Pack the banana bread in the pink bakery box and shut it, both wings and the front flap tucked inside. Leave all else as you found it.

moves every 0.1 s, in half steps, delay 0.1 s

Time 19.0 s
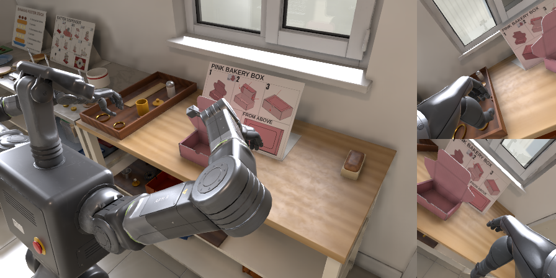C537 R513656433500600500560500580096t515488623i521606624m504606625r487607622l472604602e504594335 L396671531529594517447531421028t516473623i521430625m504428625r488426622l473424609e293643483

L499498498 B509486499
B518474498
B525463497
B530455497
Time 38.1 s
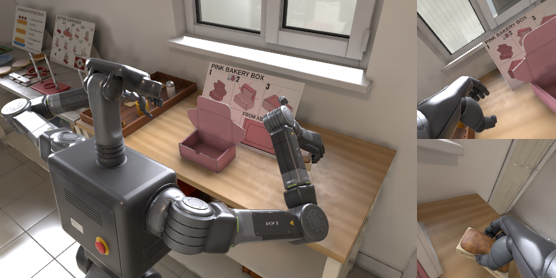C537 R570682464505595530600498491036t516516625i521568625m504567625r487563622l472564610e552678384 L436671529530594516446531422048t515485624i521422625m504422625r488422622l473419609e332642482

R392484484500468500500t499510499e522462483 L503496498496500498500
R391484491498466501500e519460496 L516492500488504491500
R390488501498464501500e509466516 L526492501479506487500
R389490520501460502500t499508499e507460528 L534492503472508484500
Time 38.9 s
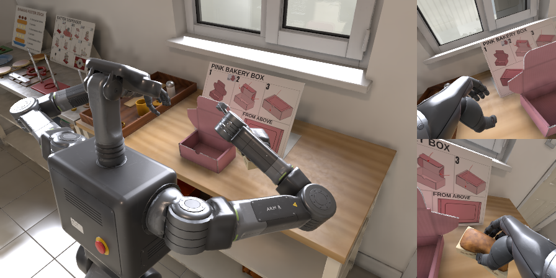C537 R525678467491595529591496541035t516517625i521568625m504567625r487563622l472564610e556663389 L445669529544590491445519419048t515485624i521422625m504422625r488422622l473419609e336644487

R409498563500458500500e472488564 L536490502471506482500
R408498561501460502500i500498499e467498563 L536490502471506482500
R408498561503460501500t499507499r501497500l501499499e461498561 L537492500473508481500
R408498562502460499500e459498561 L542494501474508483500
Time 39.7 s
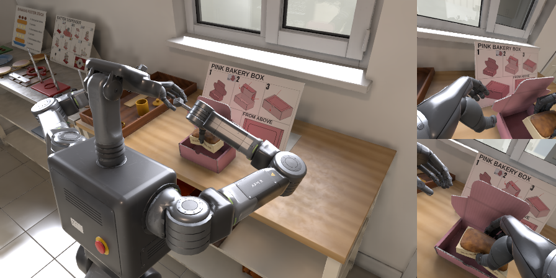C537 R487679492479596520556495583037t516516625i521568625m504567625r488563623l472564609e543657413 L462666530560567457439503420048t515485624i521422625m504422625r488422622l473419609e349650497

R494496501
Rt499508499i500497499
Rt499507499
hold
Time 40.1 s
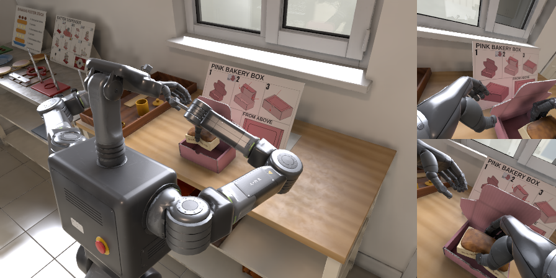C537 R484679494478595520552495585036t516516625i521567626m504567625r488563623l472563609e541658415 L465667531560567456439503421048t515485624i521422625m504422625r488422622l473419609e352651498

hold
L500496496
hold
hold
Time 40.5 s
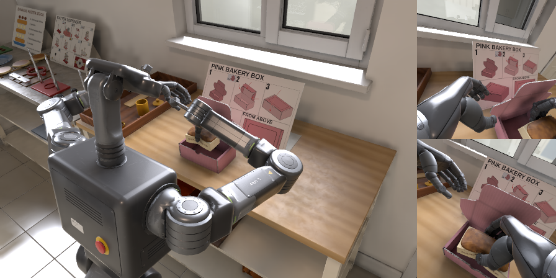C537 R484679494477595520552495585036t516516625i521568626m504567625r488563623l472563609e541658415 L465667531560567457439503420048t515485624i521422625m504422625r488422622l473419609e351651498

hold
R502498499
hold
hold
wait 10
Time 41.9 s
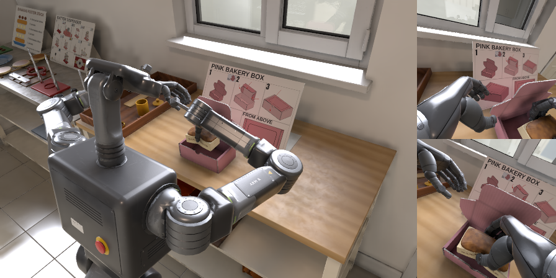C537 R484679494477595520552495585036t516516625i521568626m504567625r488563623l472563609e541658415 L465667531560567457439503420048t515485624i521422625m504422625r488422622l473419609e351651498

hold
hold
hold
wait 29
R501516497
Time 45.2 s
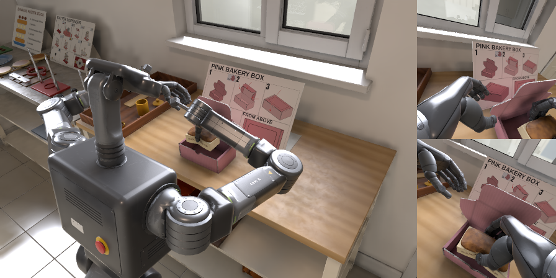C537 R484679494477595520552495585036t516516625i521568626m504567625r488563623l472563609e541658415 L465667531560567457439503420048t515485624i521422625m504422625r488422622l473419609e351651498

R502538499
R504552500
R505554501500500500500
R504552502
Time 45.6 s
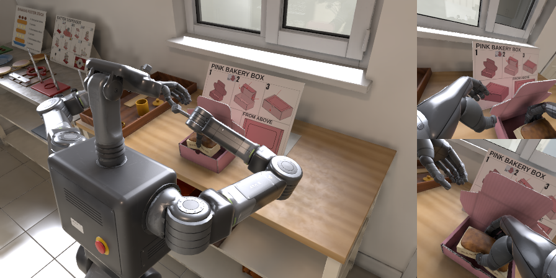C537 R485687495477595520552495585036t516516625i521568626m504567625r488563623l472563609e541662413 L465667531560567457439503420048t515485624i521422625m504422625r488422622l473419609e351651498

R504552502
R503540501e499516494
R502530499
R502522499
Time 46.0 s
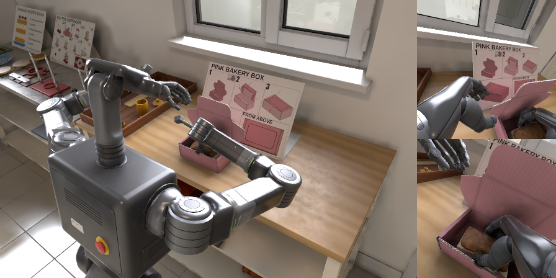C537 R485698495477595519552495585036t516516625i521568626m504567625r488563623l472563609e541668411 L465667531560567457439503420048t515485624i521422625m504422625r488422622l473419609e351651498

R502518499
R502510499
hold
Rt499508500
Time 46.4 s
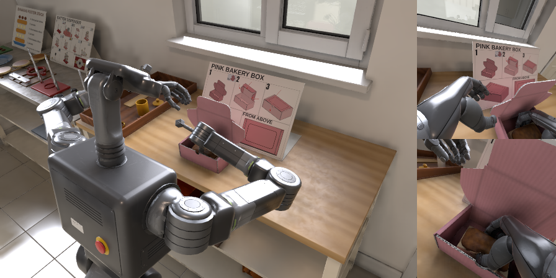C537 R486701496477595519552495585036t516516625i521568626m504567625r488563623l472563609e541670411 L465666531560567457439503420048t515485624i521422625m504422625r488422622l473419609e351651498

Rt499508499
Ri500497500
R501498497r500498499
R501496497t499504499i500501500m500502500r500504500l500505501
R501494497t499499500i500509500m500510500r500509500l500512501
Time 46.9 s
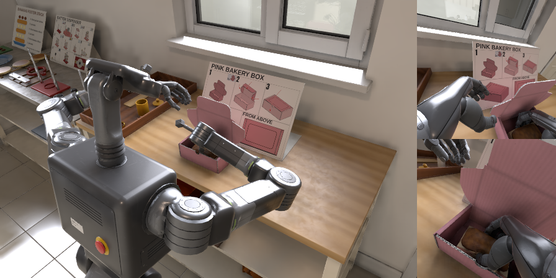C537 R486701496477595519552495585036t516517625i521568626m504567625r487563622l472563609e541670411 L465667531560567457439503420048t515485624i521422625m504422625r488422622l473419609e351651498

R501492497t499495500i500514500m500514500r500519499l500516500
R499488498t499495499i500512499m500513499r500516499l500515499
R498474497t499495499i500508499m500510499r500513498l500511499
R497458495i500503499m500508499r500504499 L500496496
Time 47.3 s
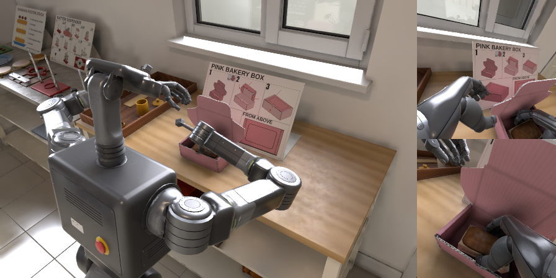C537 R486700496477595519552495585052t515514624i521582626m504580625r487582622l472581610e541669411 L465667531560567456439503420048t515485624i521422625m504422625r488422622l473419609e351651498

R495442491t500495500m501507500
R495432487t501494500i500499500e504462511
R504426475502502499500t501493500
R515428466504502500500
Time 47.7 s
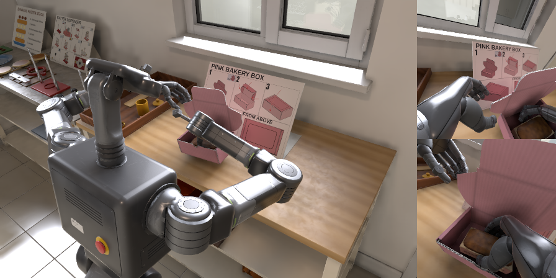C537 R485688494477595520552495585055t514513624i521583625m505583625r487584621l472585609e541664413 L465666531560567457439503420048t515485624i521422625m504422625r488422622l473419609e351651498

R515452473t501493500
Rt502492500m499505499
hold
R499498498m499505500
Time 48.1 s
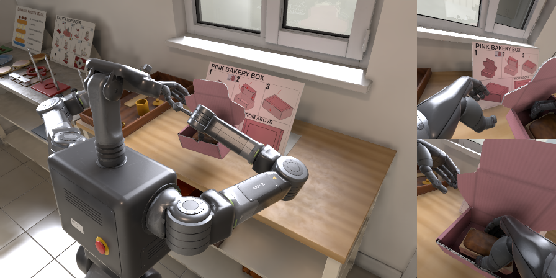C537 R487681490478595522553493585056t514512624i521583625m504583625r487584621l472585609e544660411 L465666531560567457439503420048t515485624i521422625m504422625r488422622l473419609e351651498

hold
Rt502492500
hold
R501510502498502501500
R499530510497500502500m500504499
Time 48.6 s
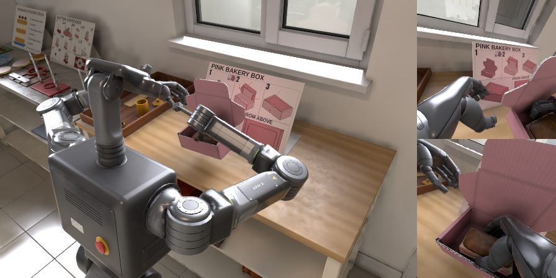C537 R487681490478595521553493585057t515511625i521583625m504584626r487584621l472585609e544660411 L465666531560567457439503420048t515485624i521422625m504422625r488422622l473419609e351651498

R498542513495500503500t501493499
R498546513494500506500
R498542513496500505500m500504500
R499538510495500503500e492514502
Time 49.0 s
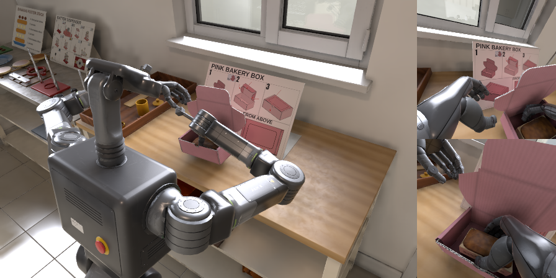C537 R486691493475595517553499585057t515511624i521583625m504583625r487584621l472585609e543664411 L465667531560567457439503420048t515485624i521422625m504422625r488422622l473419609e351651498

R499530505497500502500e496508500
R499522503
R502516499
R501514497m499505500
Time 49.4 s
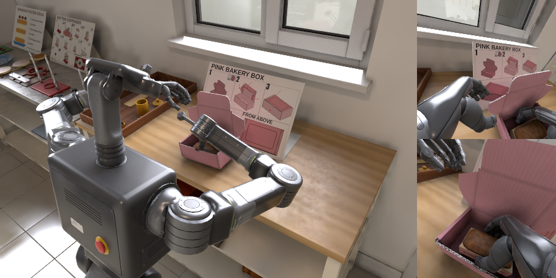C537 R486697495473595515553501585057t515511624i521583625m504583625r487584621l472585609e541667411 L465666531560567457439503420048t515485624i521422625m504422625r488422622l473419609e351651498

R501514497
R501514497
R501508497
hold
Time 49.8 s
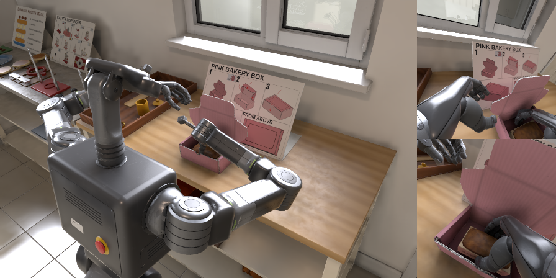C537 R486701495473595516553501585058t515510624i521583625m503583626r487584621l472585609e541669410 L465666531560567457439503420048t515485624i521422625m504422625r488422622l473419609e351651498

Rm500504499
Rt500494499
Rt500497500i500498500m500501500r500498501l501498500
Rt500503500i500495500m500496500r500495501l501495500
R500498496i500495500
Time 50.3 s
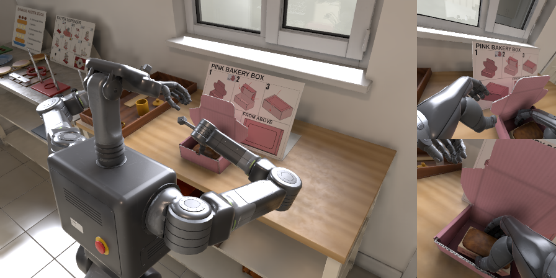C537 R486701495474595516553500585057t515511624i521583625m504583625r487584621l472585609e541669410 L465666531560567457439503420048t515485624i521422625m504422625r488422622l473419609e351651498

Rt500505500i500495500m500495500r500495500l500496500
R498500497t500505500m500497500
R498498497m500499500r500494500l500495500
R498494497502500499500t500508500i500496500m500498500r500495500l500495500
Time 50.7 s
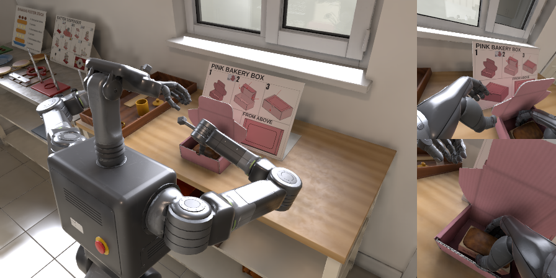C537 R486701494474595516553501585048t515514624i521577625m504577625r487578622l473579609e541670410 L465667531560567457439503420048t515485624i521422625m504422625r488422622l473419609e351651498

R500488496503500498500t500512498i500494499m500497499r500495500l500495500
R500482496505500497500i500494499m500496499
R501478497507500496500t500508499m500497500r500496500l500497500
R501478497507500496500t500503500i500497500r500496499l500497500
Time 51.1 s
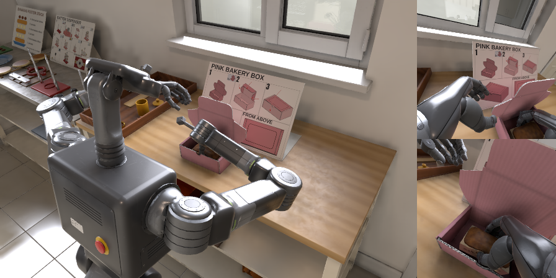C537 R486699494475595517553499585038t515521624i521574625m504575625r487573622l473574609e541669410 L465667531560567457439503420048t515485624i521422625m504422625r488422622l473419609e351651498

R501482497t500501500r500496499
Rl500498500
Rt500502500r500497500
Rt500502500i500498500
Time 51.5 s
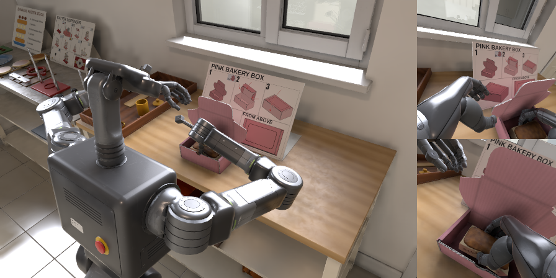C537 R486696494476595520553495585040t516519624i521574625m504573625r487571622l473571609e542668410 L465666531560567457439503420048t515485624i521422625m504422625r488422622l473419609e351651498

hold
R499498498i500499500
R499502498t499501500i500501500m500502500r501500500l500502500
R501508497t499498500i500505500m500506500r501507500l500509501
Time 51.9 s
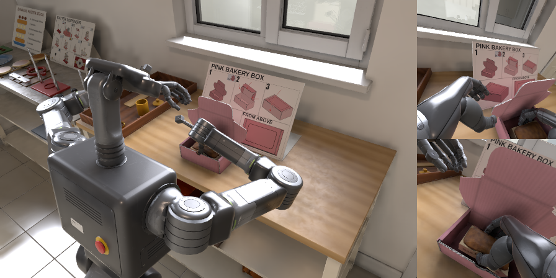C537 R486696494476595520553495585041t516517625i521574625m504573625r487570622l472570609e541668410 L465666531560567457439503420048t515485624i521422625m504422625r488422622l473419609e351651498

Rt499495500i500508500m500509500r501510500l501511500
Rt500495500i500507500r500511499l500512499
R501492497t500496500r500509499l500507499
R501488497t500496500m500503500r500504499
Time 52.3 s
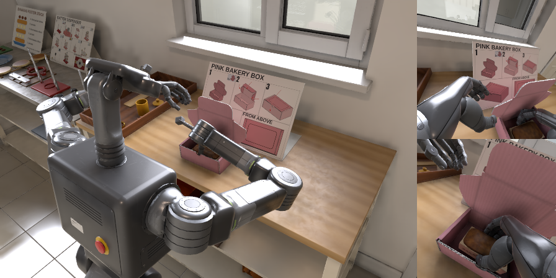C537 R486698494476595520553495585052t515514625i521581625m504581625r488580622l473581610e541669410 L465666531560567457439503420048t515485624i521422625m504422625r488422622l473419609e351651498

R500474496499498498500t500496499r500501500
R500456491499494498500m500503500e507470508
R497438486501494497500t500500499m500501500e509460508
R496428481t500501500e507460508
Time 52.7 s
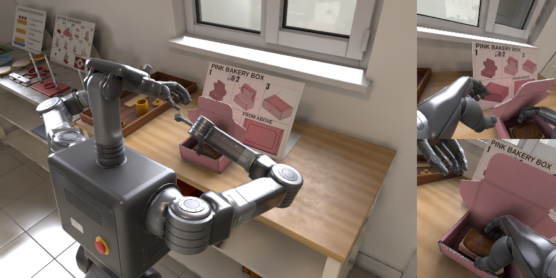C537 R486693494477595519551495586058t515510624i521583625m504583625r488584622l472585609e542666411 L465667531560567457439503420048t515485624i521422625m504422625r488422622l473419609e351651498

R496444484m500499500 L501496497
hold
R501496497
hold
